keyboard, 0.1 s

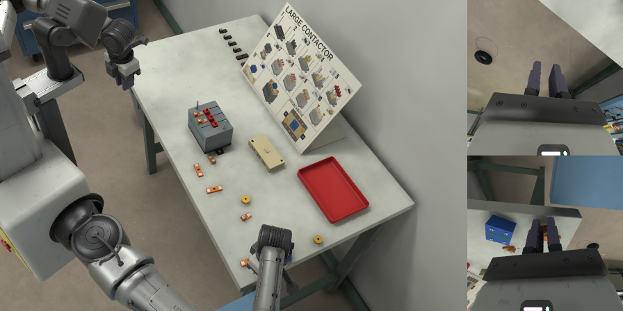R 184 1156 470, 0 100 0, -72 0 -69, 11. L -235 1013 989, 0 100 0, 74 0 -67, 18. Base. Camera 1188, 7 81 59, 100 -9 0

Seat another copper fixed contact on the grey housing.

R> a4 r7 w16 q6 x10
